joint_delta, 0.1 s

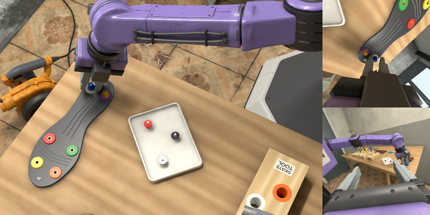R joints 154 82 13 110 26 -69 94, 459 -229 976, 15 99 -7, 99 -15 0, 94. L joints 90 -8 67 25 87 73 -94, 717 8 793, 31 -12 -94, 91 -25 33, 20. Torso joints 628. Camera 757 623 1738, -14 -47 -87, -94 35 -3

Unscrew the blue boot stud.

L500501498504497498154500
